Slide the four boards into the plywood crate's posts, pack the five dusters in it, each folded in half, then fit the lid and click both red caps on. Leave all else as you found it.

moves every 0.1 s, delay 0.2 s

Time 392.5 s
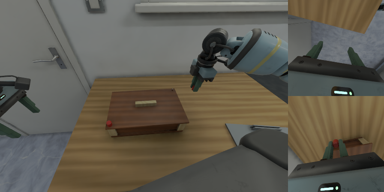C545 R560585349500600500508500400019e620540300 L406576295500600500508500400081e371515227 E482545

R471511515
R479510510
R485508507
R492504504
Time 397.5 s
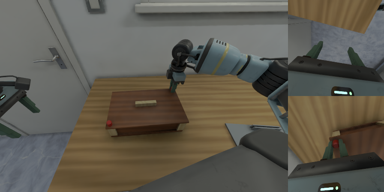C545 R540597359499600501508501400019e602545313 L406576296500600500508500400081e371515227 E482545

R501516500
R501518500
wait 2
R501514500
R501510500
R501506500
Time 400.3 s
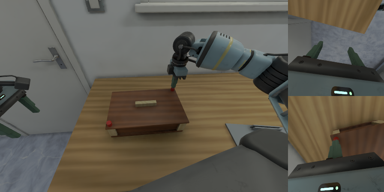C545 R540590359500600500508500400000e602543312 L406576295500600500508500400081e371515227 E482545

R501505500
R500505499
R500507499500500500500
R500509500
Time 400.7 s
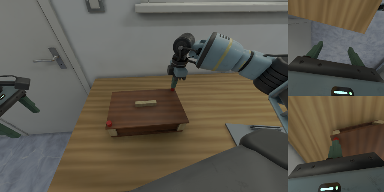C545 R540591359500600500508500400000e602543313 L406576295500600500508500400081e371515227 E482545

R500511500
R500513500
R500514500
R500516500
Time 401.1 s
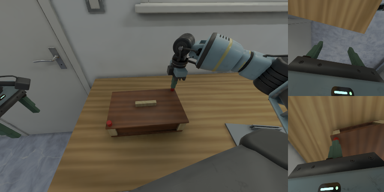C545 R540591359500600501508501400000e602544313 L406576296500600500508500400081e371515227 E482545

R500517500
R500518500
R500519500
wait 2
R500514500
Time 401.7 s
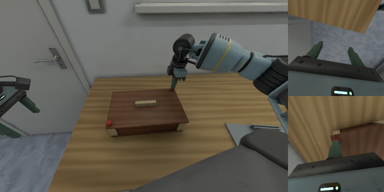C545 R540592360500600502508502400000e602544313 L406576296500600500508500400081e371515227 E482545

R500509500
R500503499
R500499499499500500530
R500498499
hold
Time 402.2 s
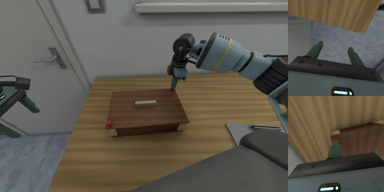C545 R540591359500600501508500400000e602544312 L406576295500600500508500400081e371515227 E482545

hold
hold
R500500500
R500501500
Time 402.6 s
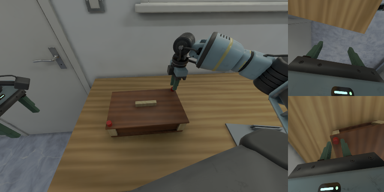C545 R540591358500600500508500400030e602543312 L406576295500600500508500400081e371515227 E482545

R500505500
R500510500
R500512500
R500511500
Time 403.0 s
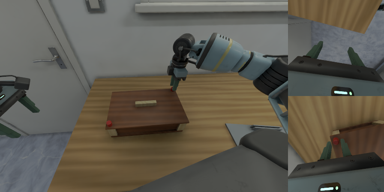C545 R540592358500600500508500400030e602544312 L406576295500600500508500400081e371515227 E482545

R500507500
hold
hold
R500500500500500500470
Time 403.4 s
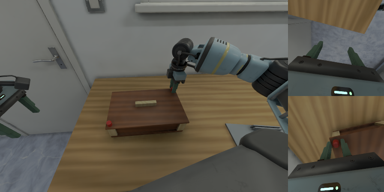C545 R540596358500600500508500400030e602546312 L406576295500600500508500400081e371515227 E482545

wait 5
R500499500
R500498500
hold
hold
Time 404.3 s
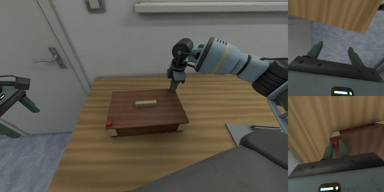C545 R540596358500600500508500400019e602545312 L406576295500600500508500400081e371515226 E482545

hold
hold
hold
R500500500
hold
hold
hold
R500500500500500500521
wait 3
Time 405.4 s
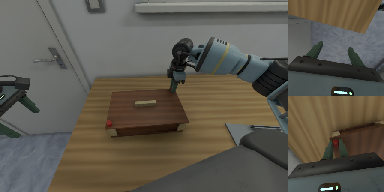C545 R540596358500600500508500400026e602546312 L406576295500600500508500400081e371515227 E482545

hold
hold
R500490500500500500503
R501480499500500500510
R503471498
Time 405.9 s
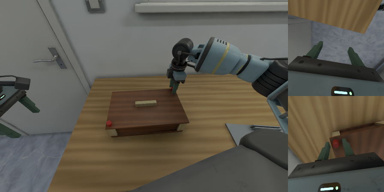C545 R540595358500600500508500400040e602545312 L406576295500600500508500400081e371515227 E482545

R507469497500500500509
R518474492
R530483487500500500509
R537489484
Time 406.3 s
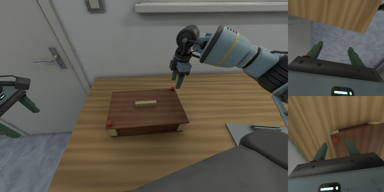C545 R542583357500600500508500400059e603541312 L406576295500600500508500400081e371515227 E482545

R538492484500500500508
R537493484
R537494484500500500508
R537494484
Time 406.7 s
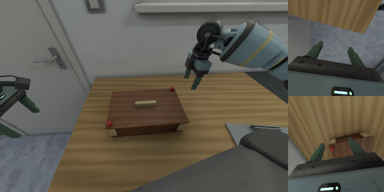C545 R558578350500600501508501400076e615540304 L406576295500600500508500400081e371515227 E482545

R538493483499500500508
R538493484
R537493484500500500509
R537493484
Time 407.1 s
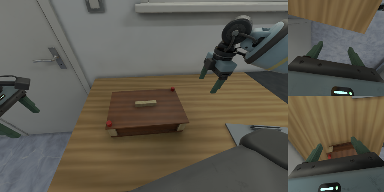C545 R575575343499600501508501400092e627540292 L406576295500600500508500400081e371515227 E482545

R537493484500500499506
R533494485
R529495488499500500503
R521496491
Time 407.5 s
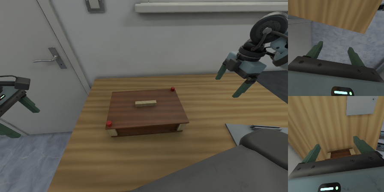C545 R591572336500600501508501400107e636541280 L406576295500600500508500400081e371515227 E482545

R515498494
R508499497
hold
hold
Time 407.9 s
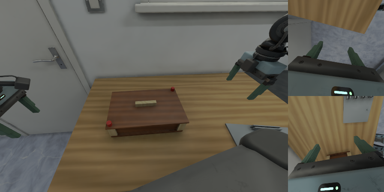C545 R600571333500600500508500400110e640541272 L406576295500600500508500400081e371515227 E482545

hold
hold
hold
hold
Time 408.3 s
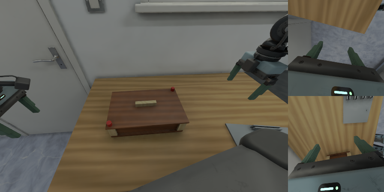C545 R600571332500600500508500400110e641541272 L406576295500600500508500400081e371515227 E482545

hold
hold
hold
hold
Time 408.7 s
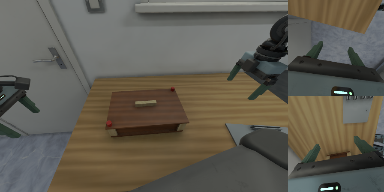C545 R600571332500600500508500400110e641541272 L406576295500600500508500400081e371515227 E482545

done
